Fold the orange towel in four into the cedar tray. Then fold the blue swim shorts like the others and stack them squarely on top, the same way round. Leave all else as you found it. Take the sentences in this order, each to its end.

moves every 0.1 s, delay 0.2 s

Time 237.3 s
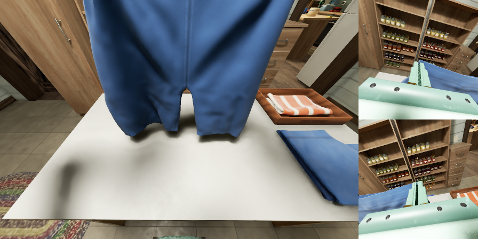C546 R546478331499524597600500501003e612492260 L463478330500524597600500501003e405506287 E500546

E500496
E500476
E500447
E500419
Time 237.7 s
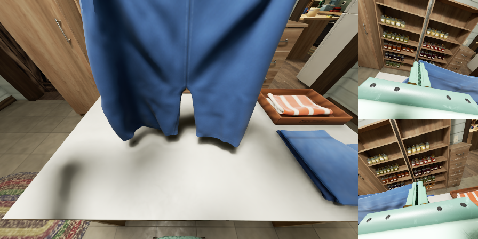C546 R546478331499524597600500501003e612492260 L463478330500524597600500501003e406506287 E500546

E500409
E500420
hold
hold
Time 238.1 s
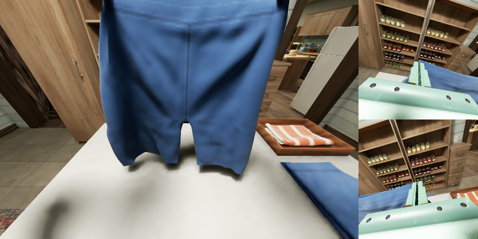C531 R546484329499524597600500501003e612498258 L463484328500524597600500501003e406511285 E500530

hold
hold
hold
hold
